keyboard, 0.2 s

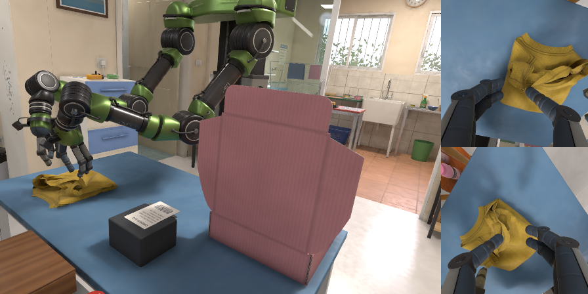R -531 333 875, 8 99 13, -19 -11 98, 36, tips 0 -27 145, 12 26 146, -12 26 147. L -414 339 806, 10 98 14, -90 2 43, 35, tips 0 27 146, 12 -25 147, -12 -25 146. Base. Camera 1188, 2 28 96, 100 -8 0

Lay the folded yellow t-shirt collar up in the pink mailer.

R> d8 r9 w15 k2 j1 x1 L> d8 r10 w6 k2 q1 j1
